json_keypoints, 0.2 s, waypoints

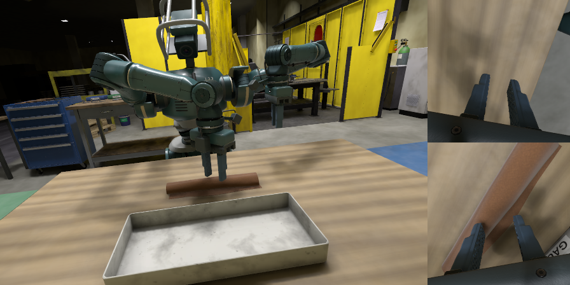R 506 -6 910, 1 0 -100, 77 64 1, 39. L 364 238 983, 0 0 -100, -99 10 0, 25. Base. Camera 1004 -79 1172, -93 14 -33, 18 98 -9
{"right": {"points": [505.0, -6.1, 1029.6, 483.4, -24.9, 909.4, 528.6, 12.6, 909.8]}, "left": {"points": [363.9, 237.8, 1102.9, 341.9, 240.2, 982.9, 386.3, 235.7, 982.9]}, "base": [0.0, 0.0, 0.000]}

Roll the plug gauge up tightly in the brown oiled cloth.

{"right": {"points": [464.8, -1.8, 1018.6, 442.2, -21.1, 898.7, 487.5, 16.4, 898.5]}, "left": {"points": [364.6, 237.3, 1102.6, 342.0, 240.0, 982.7, 386.4, 235.5, 982.5]}, "base": [0.2, -0.4, 0.000]}
